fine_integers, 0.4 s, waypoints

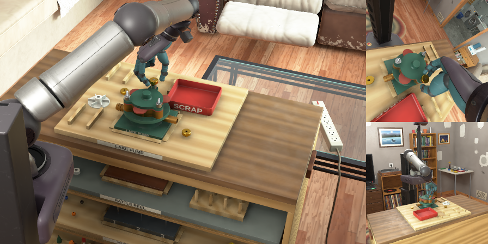R 564 -247 136, 3 -10 -99, -35 93 -10, 30, tips 15 24 124, 24 69 126, 6 69 125, -10 39 65, -22 39 60. Camera -941 -430 1107, 80 5 -60, 9 -100 3
56357,-24708,13621,-5615,30743,-1574,2994,1489,2426,12432,2353,6939,12565,603,6901,12542,-992,3936,6506,-2159,3926,5954

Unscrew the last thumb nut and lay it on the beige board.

56425,-24530,13730,12009,29381,-1384,3011,1549,2486,12433,2349,6931,12566,602,6823,12544,-994,4041,6535,-2089,3894,5907
